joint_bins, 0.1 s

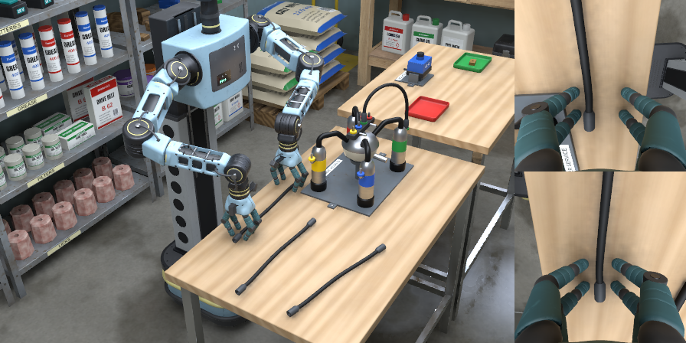R joints 42 71 -55 96 74 -80 16, 445 -402 15, 0 0 -100, 99 10 0, 30, tips 18 -23 131, 19 23 131, -19 23 131, -19 -24 131. L joints 74 -6 -96 69 77 -80 74, 423 -107 14, 0 0 -100, -100 6 0, 55, tips 18 36 131, 19 -36 131, -19 -36 131, -19 36 131. Torso joints 660. Base. Camera 1388 -1568 1179, -51 67 -54, 82 58 -5

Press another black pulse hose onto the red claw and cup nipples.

128 128 128 128 128 128 128 47 128 130 128 128 126 128 128 126 128 128 130 128 128 128 128 128 128 128 128 106 128 126 128 128 130 128 128 130 128 128 126 128 128 128 128 128
